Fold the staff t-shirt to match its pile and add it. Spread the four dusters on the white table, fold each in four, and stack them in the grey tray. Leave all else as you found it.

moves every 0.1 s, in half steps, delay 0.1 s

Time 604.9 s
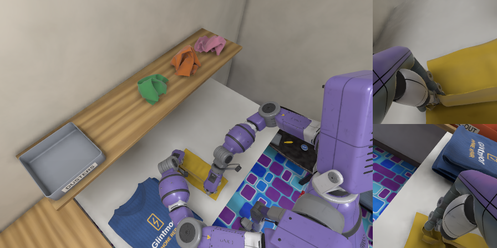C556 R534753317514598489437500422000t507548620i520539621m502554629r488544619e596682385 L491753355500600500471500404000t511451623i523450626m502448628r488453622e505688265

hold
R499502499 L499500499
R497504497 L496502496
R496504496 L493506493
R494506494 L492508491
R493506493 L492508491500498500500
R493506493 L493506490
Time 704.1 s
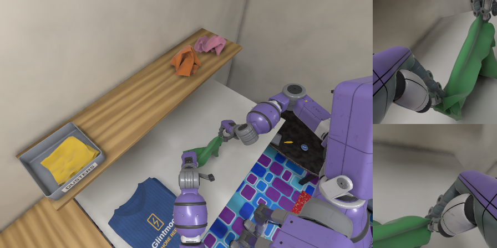C556 R544715375484599501483496598000t514543624i522551626m503550627r487546622e616664396 L508719339512598515513513402000t514453623i523447627m504454623r487453622e510690236

R530536477496498498500 L527534477493500498500
R529534478494496497500e514512503 L526532478494500500500
R529534475494494497500e513512502 L527532477
R529534475496494498500e514514500 L527530477
R530536474496492498500 L526532475499502499500
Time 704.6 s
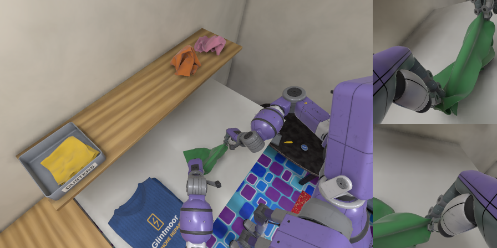C556 R552724369485599497480500598000t514544624i522551626m503550627r487546622e619669396 L515728333512599510513509401000t514453623i523447627m504454623r487453622e513692231

R530534477496492498500 L526532475
R530536477497492497500 L529532475
R529536475497490497500 L527530477
R529534475497490497500 L527528477
R530534474496492498500 L527530477
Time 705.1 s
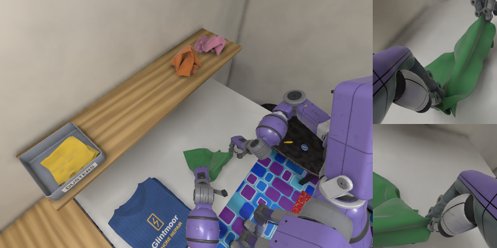C556 R559733362487599493472503596000t514544624i522551626m503550627r487546622e623674395 L522736327513599510512508401000t514453623i523447627m504454623r487453622e516694224

R532534475497494500500e511516497 L527528477
R530534474499494499500 L528526474
R532532473 L530524474
R530528474 L527522477
R526524478 L523518481
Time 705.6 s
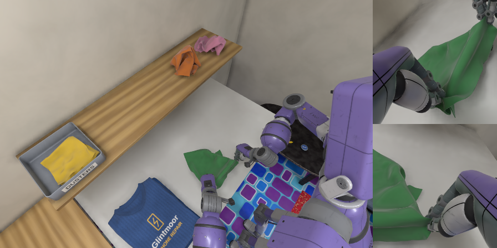C556 R568742355489599491467505594000t514544624i522551626m503550627r487546622e626679395 L530742321513599510512508401000t514453623i523447627m504454623r487453622e520695218

R519516485 L516512485
R510510490 L510506490
R504504496
hold
hold
Rt507541474i495471484r500501500 Lt507465477i494531484
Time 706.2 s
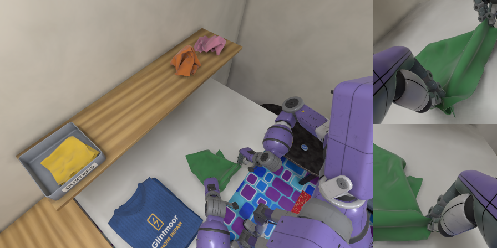C556 R571745352489599491468505594000t514544624i522551626m503550627r487546622e627683393 L533745318513599510512508401000t514453623i523447627m504454623r487453622e522696215

Rt505529484i497481491m502492494r500506500 Lt505477487i496521490m500502498r500495500
R501498501t502503496i498501498m501509499r500511500 Lt502502499i498501498m500490501r500489500
Rt501484500i499515500m501516499r500517500 Lt501521502i499486500m499477503r500477502
Rt502480501i500515499m500515499r501512500 Lt501524502i498486498m499481502r500483500
Rt502479502i500516499m500512499r501510500 Lt501524502i498485498m500487501r500491499
Rt500491501i500507500m500505500r500507500 Lt500509500i499494499r500497499
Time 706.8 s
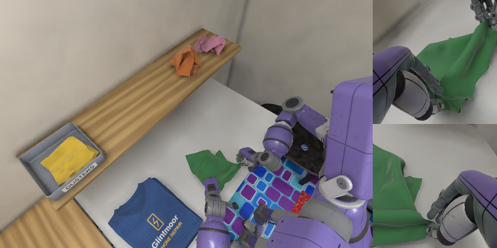C556 R571744352489599491468505594016t515533624i521563626m504564626r487562622e627683393 L533745318513599510512508401017t515468624i522437626m503435626r487434623e522696215

Rt500499500i500501500 Lt500501500
Lt500497500
Rm500499500 L500498500i501501501
R500498500
hold
